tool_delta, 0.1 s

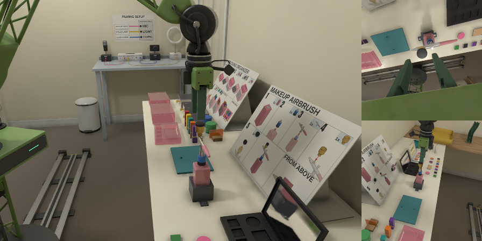R 48 268 712, 0 100 0, 19 0 -98, 48. Base. Camera 515, 0 37 93, 100 0 0

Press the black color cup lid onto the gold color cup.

R478490466500500500510 B500500500
